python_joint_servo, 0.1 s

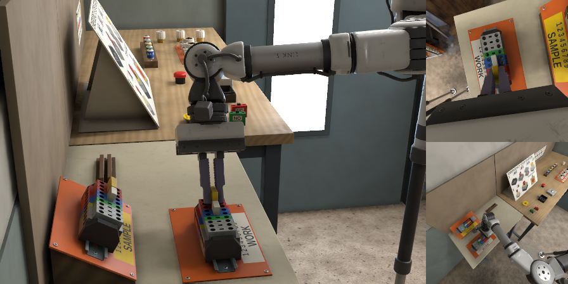R joints -72 98 97 81 108 90 -103, 733 420 68, -3 47 -88, 100 8 1, 9. Torso joints 685. Base. Camera 811 1335 539, -8 -92 -38, -100 8 1
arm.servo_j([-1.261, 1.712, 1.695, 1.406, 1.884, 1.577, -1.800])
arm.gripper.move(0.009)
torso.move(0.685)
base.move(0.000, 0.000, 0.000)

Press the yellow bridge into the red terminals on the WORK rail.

arm.servo_j([-1.259, 1.707, 1.702, 1.389, 1.877, 1.572, -1.784])
arm.gripper.move(0.000)
torso.move(0.684)
